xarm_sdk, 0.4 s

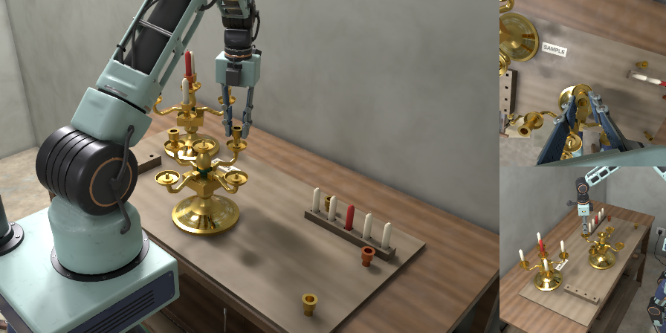R 544 220 1023, -2 -1 -100, 51 -86 -1, 28. Base. Camera -275 -616 1613, 62 60 -51, 70 -71 1
arm.set_servo_cartesian([543.7, 219.8, 1022.8, -179.7, 1.3, 30.8])
arm.set_gripper_position(174)
base.move(0.0, 0.0, 0.0)

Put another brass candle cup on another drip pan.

arm.set_servo_cartesian([543.8, 219.9, 1020.3, -179.6, 1.3, 30.7])
arm.set_gripper_position(119)
base.move(0.1, 0.1, 0.0)
